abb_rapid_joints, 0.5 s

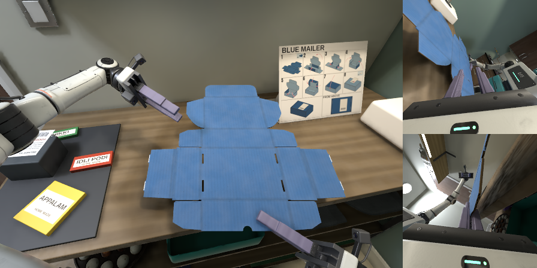R joints -3 36 -27 98 142 -56 -40, 369 -43 45, 19 96 20, 36 12 -93, 3. L joints 71 49 -66 52 150 -101 -30, 508 237 184, -19 -95 -25, -49 -13 86, 38. Torso joints 358. Base. Head 20 42. Camera 148 29 474, 70 26 -67, 34 -94 0
T_ROB_R: MoveAbsJ [-2.7,35.7,-26.6,98.4,142.1,-56.3,-40.1], vmax, fine, tool0;
T_ROB_R: g_MoveTo 2.6;
T_ROB_L: MoveAbsJ [70.8,49.0,-66.2,51.7,149.6,-100.8,-30.4], vmax, fine, tool0;
T_ROB_L: g_MoveTo 38.3;
Set_torso [358.3];
Set_base [0.0,0.0,0.0];
Set_head [20.1,42.0];

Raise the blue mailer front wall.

T_ROB_R: MoveAbsJ [-3.4,28.3,-20.6,92.3,142.9,-65.0,-55.5], vmax, fine, tool0;
T_ROB_R: g_MoveTo 0.0;
T_ROB_L: MoveAbsJ [70.7,49.1,-66.1,51.9,149.6,-100.6,-30.3], vmax, fine, tool0;
